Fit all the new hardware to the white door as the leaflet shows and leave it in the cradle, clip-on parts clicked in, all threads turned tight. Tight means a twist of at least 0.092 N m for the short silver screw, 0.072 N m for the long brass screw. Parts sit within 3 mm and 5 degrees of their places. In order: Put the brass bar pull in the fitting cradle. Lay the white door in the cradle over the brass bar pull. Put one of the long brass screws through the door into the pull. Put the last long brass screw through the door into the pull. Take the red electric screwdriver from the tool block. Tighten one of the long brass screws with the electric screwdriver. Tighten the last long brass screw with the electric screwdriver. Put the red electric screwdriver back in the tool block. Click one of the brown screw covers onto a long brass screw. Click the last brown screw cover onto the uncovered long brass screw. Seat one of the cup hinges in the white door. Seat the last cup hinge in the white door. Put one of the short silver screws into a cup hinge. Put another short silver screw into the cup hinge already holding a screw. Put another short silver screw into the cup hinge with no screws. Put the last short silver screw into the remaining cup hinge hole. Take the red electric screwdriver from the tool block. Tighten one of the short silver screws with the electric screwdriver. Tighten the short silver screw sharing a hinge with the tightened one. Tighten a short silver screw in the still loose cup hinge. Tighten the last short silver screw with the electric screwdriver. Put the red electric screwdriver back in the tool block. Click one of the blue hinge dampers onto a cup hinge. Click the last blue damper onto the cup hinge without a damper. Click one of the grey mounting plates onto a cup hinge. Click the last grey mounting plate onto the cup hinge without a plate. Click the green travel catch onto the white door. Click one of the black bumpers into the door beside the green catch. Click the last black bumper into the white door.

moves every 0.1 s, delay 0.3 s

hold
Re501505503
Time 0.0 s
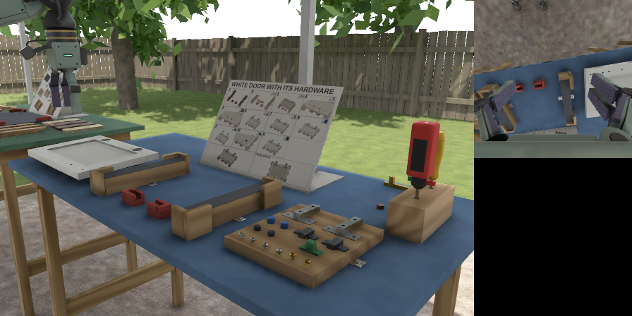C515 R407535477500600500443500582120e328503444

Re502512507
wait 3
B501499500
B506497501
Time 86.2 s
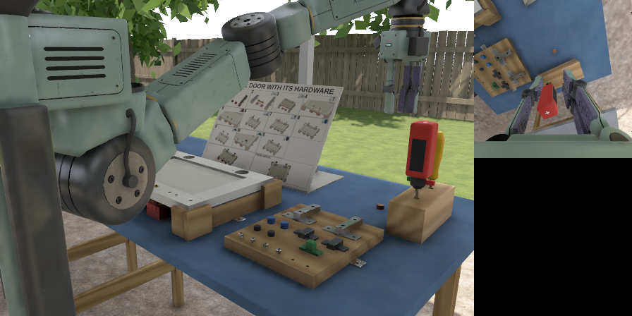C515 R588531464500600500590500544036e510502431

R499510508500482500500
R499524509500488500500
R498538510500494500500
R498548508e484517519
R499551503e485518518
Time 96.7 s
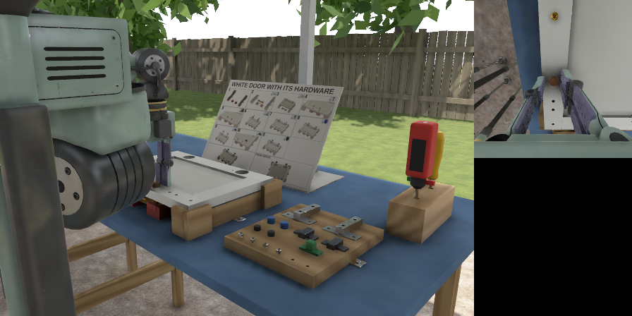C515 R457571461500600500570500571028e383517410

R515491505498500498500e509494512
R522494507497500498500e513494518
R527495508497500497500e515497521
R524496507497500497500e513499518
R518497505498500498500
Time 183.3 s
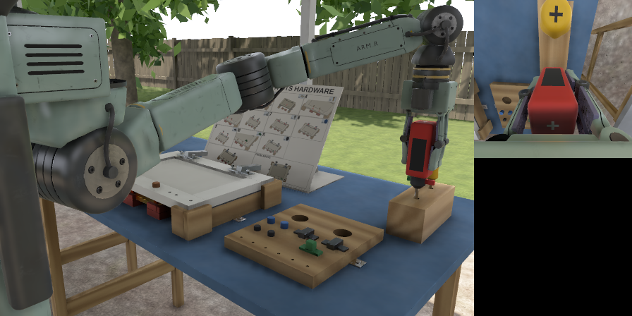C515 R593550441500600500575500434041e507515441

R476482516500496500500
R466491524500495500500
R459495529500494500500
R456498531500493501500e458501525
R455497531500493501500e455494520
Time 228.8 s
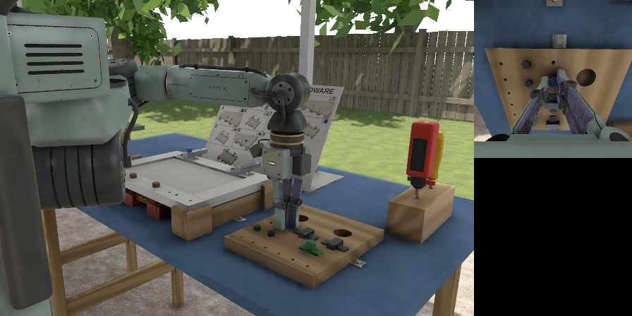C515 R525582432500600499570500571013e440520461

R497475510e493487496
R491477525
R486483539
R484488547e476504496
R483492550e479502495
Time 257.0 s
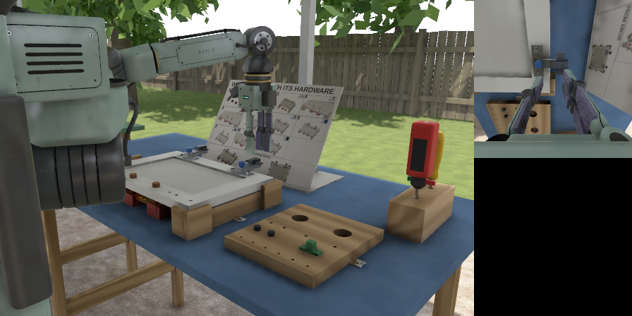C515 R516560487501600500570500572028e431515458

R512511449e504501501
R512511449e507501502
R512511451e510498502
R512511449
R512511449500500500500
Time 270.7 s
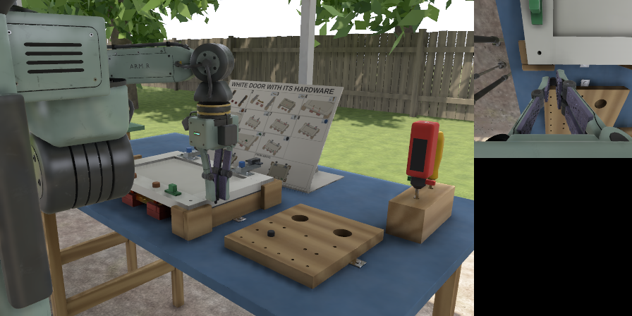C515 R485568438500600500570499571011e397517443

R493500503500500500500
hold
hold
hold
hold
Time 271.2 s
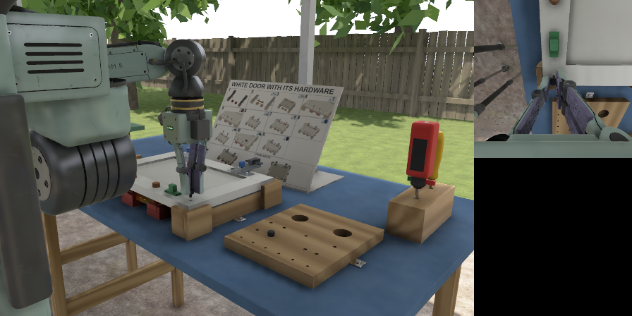C515 R479568440500600500570500571011e389520436

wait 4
R500501500
R500503500
R499504500
R499504500
R500505500
R500505500
R500505500
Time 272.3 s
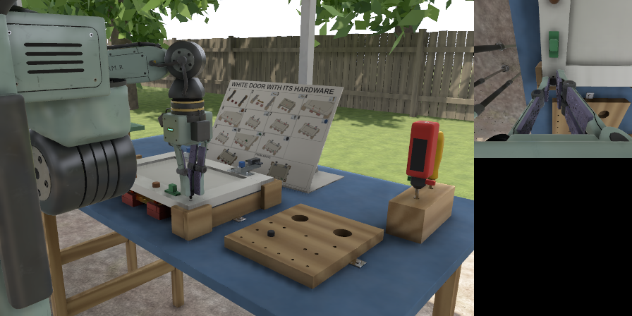C515 R479569440500600500570500571011e389520436

R500505500
R500505500
R500505500
R500507500
R500509500
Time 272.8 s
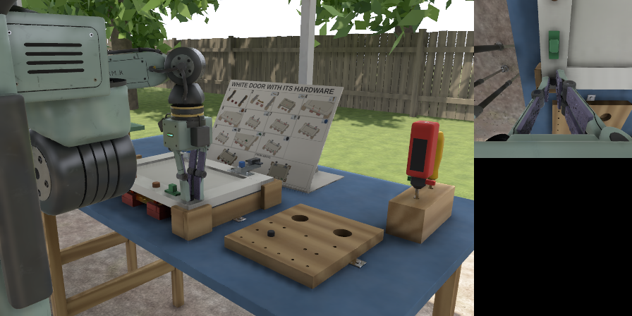C515 R479571440500600500570500571011e389522437

R500510500
R500512500
R500500500
R500499500
hold
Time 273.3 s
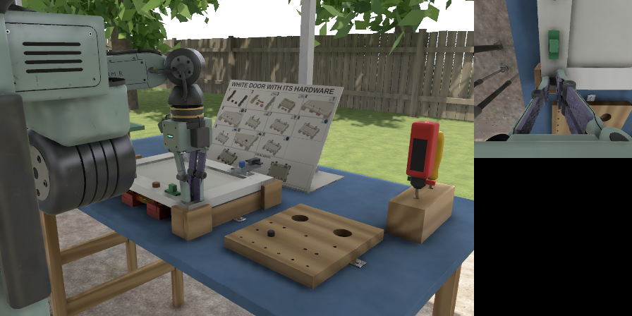C515 R479572440501600501570499571011e389522437

hold
hold
hold
R500498500500500500513
hold
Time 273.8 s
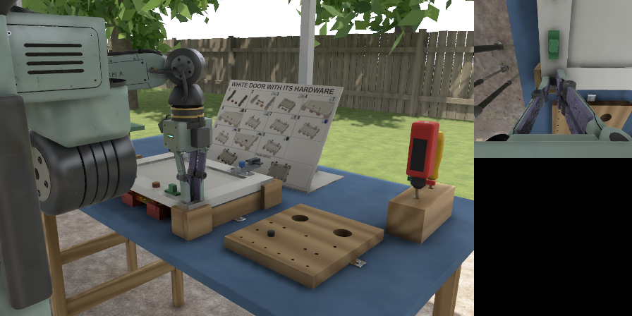C515 R479572440500600500570500571011e389522437

hold
hold
hold
hold
R500496500
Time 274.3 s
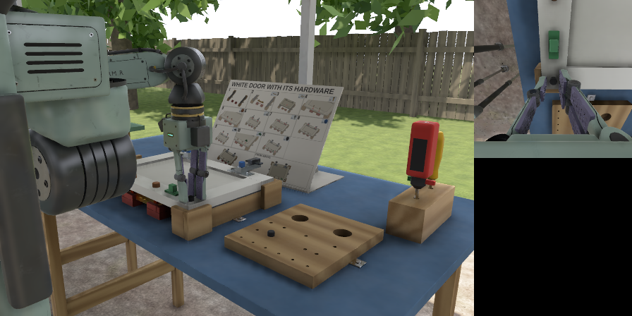C515 R479571440500600500570500571024e389522437

R500488500
R502483499
R508483496500500501503
R518490492e517484512
R530503487e528485520
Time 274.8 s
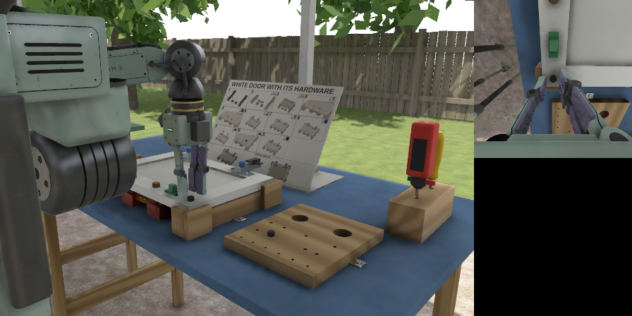C515 R479566440500600500570499571024e390520437

R539513483e538489526
R542517482e544491527
R543517482e547492525
R543517481e549493522
R541517482e548496519
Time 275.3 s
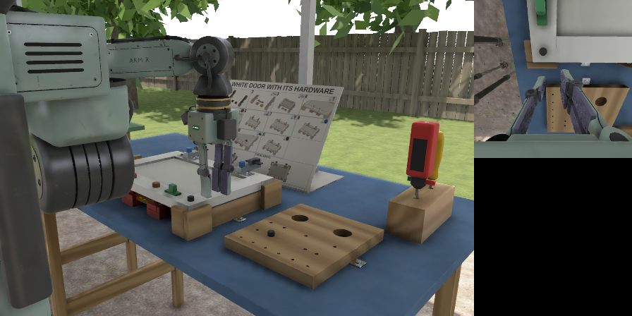C515 R496569433499600500570500571027e407513448

R538517483e546498515
R530517487e536501511
R518519492e521507508
R507515497e507507504
R502507500e500503502
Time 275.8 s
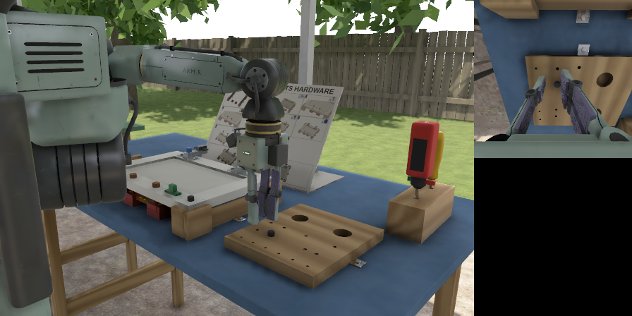C515 R517578424499600500570501571027e434510458

R500502500e497501501
Re497501501
hold
hold
hold
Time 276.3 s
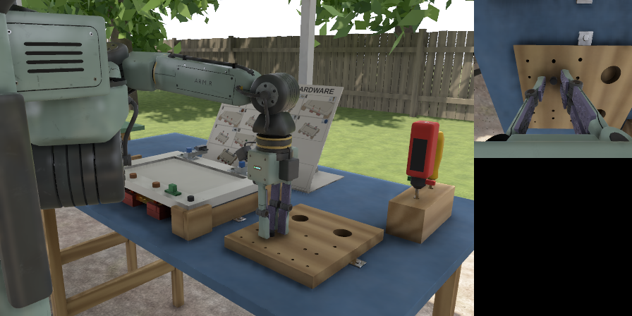C515 R518582423500600500570500571027e436512459

hold
hold
hold
R500501501499499499500
R500502501499499499473
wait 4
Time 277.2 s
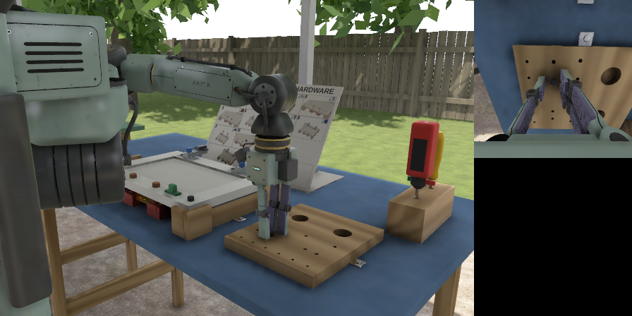C515 R518583423501600499570500572019e435513459

hold
R500499500
R500494500
R500488500
R500480501
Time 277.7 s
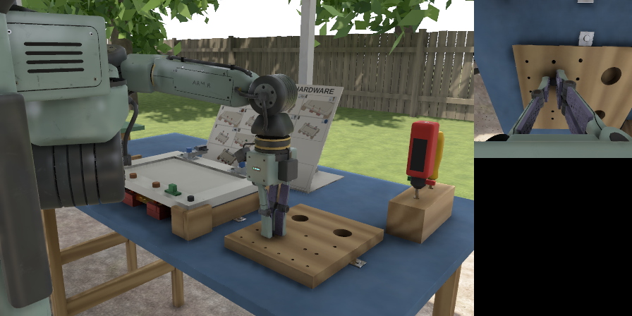C515 R518582423501600499570500572011e435513459

R497473503e494487494
R486470511e479488491
R474472520e464496489
R464483527e454506487
R459493531e450512484
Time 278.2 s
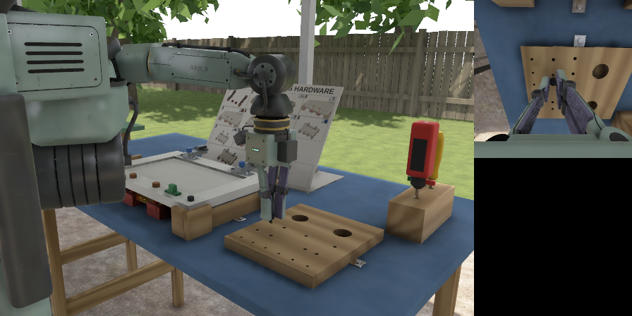C515 R516571426501600500570500572011e430508456

R458498532e452515482
R457499533e455516480
R457499533e459515478
R457499533e462514477
R457499534e466513476
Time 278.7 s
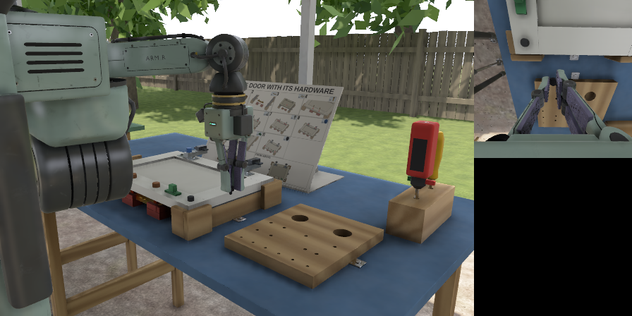C515 R494565442501600499570500572011e404515447

R457499533e470502473
R458499532e474492471
R457498533e476497473
R458498533e481506480
R458499533e485498480
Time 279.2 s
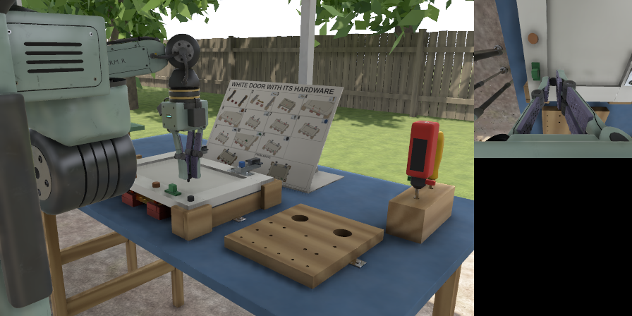C515 R471565460501600499570500572011e386519432

R457499533e488489480
R458498532e491492484
R458498533e493501490
R458498533e495504494
R458498533e497504497
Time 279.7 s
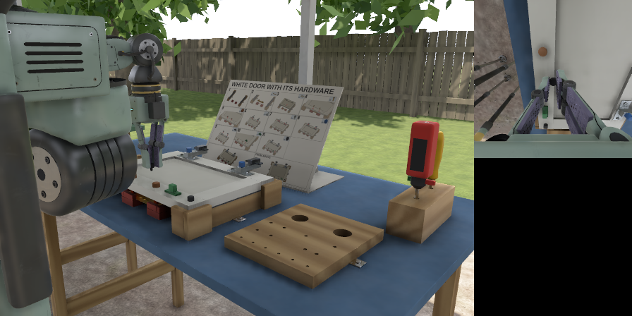C515 R447564477501600499570500572011e378517422

R458499533e499504500
R461501531e500504502
R467504526e501504503
R479511517e500506502
R490517509e498509501
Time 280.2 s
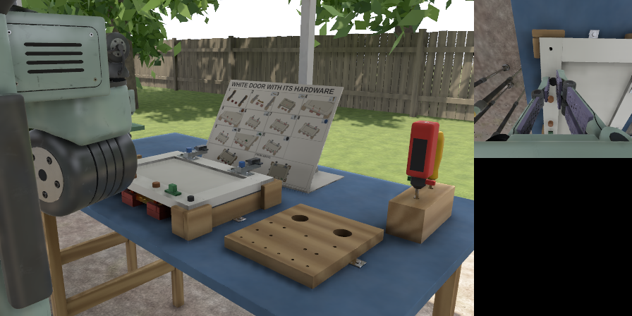C515 R424563495501600499570500572011e377520421

R497512504e499505500
hold
hold
hold
hold
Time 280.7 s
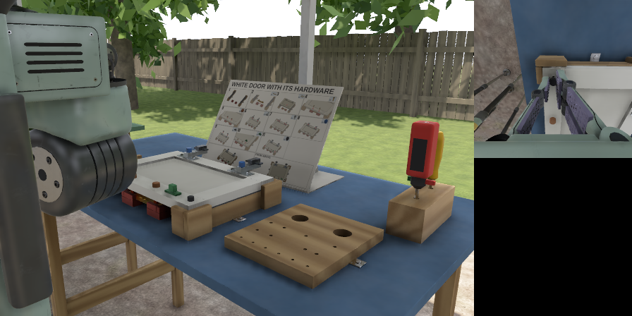C515 R418568500500600499570500572011e377523422

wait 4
R500501500
R500503499
R501504499
R500505500
R500505500
R500505500
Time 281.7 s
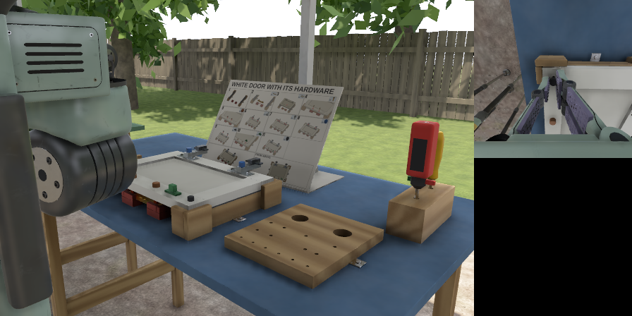C515 R418569500500600499570500572011e376523421

R501505499
R501505499500501500500
R500505499
R500506499
R500508499
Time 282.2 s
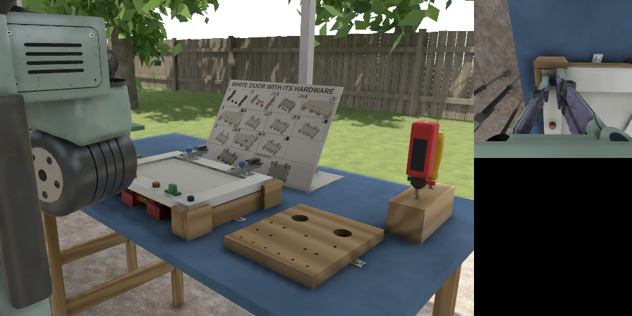C515 R418571500500600500570500571011e376524421

R501510499
R501512499
R501514499
R500501501500500500500
R500500500499500500500
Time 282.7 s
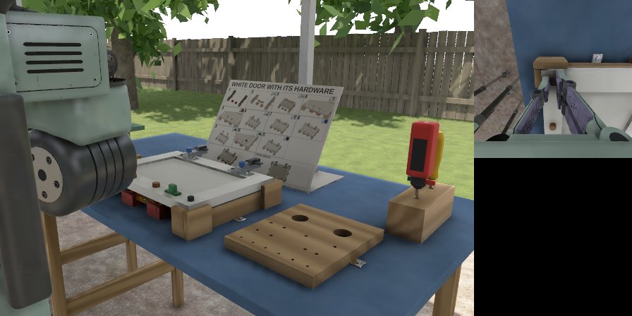C515 R418572500500600501570499571011e376525421

hold
hold
hold
hold
R501499499500500500513
hold
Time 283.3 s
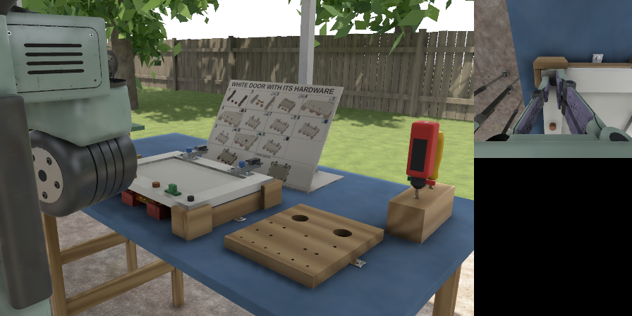C515 R418572500500600500570500571011e376525421

hold
hold
R499499500
R500492500
R500484500500500499540
R497477500500500500540
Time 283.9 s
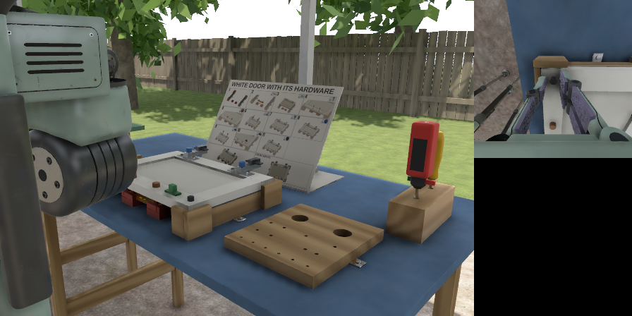C515 R418571500500600500570500571024e376525421

R493473500500500500540e503478497
R490465500e505466494
R486456500e506467494
R484452500e507474496
R484452500e508477498
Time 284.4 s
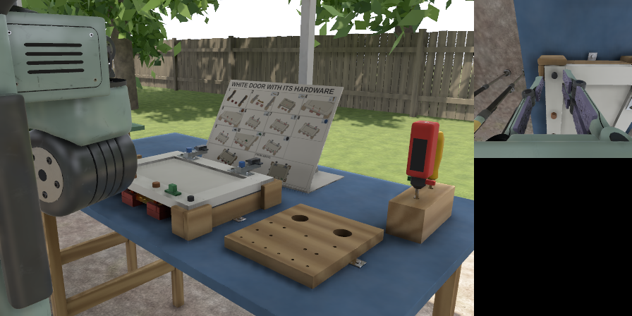C515 R416560500501600500570500571043e377515420

R487461500e508481500
R491471500
R495485500
hold
hold
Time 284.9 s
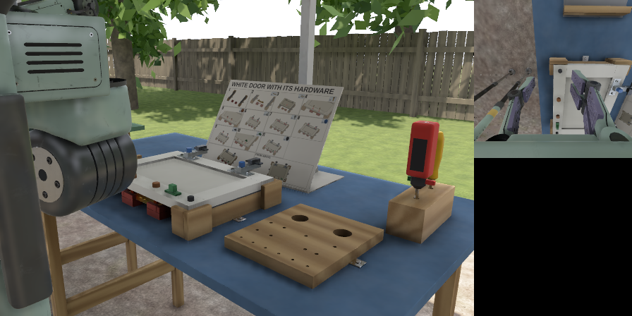C515 R409536500501600500570499571065e381504419

hold
R500500500
hold
hold
hold
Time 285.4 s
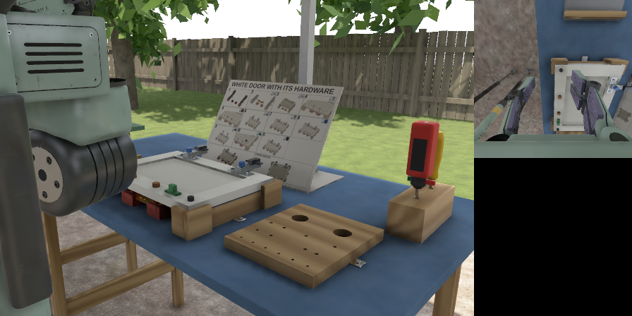C515 R408534500501600500570499571065e381504419

hold
hold
hold
hold
hold
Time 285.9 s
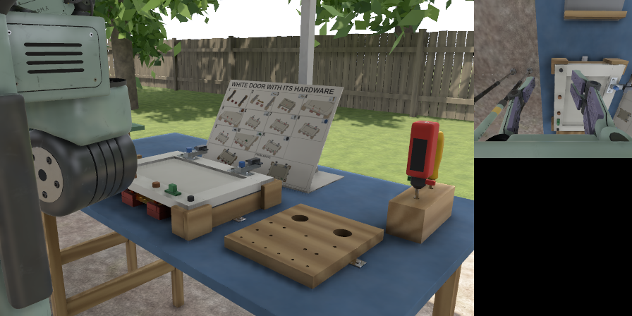C515 R408534500501600500570500571065e381504419

done
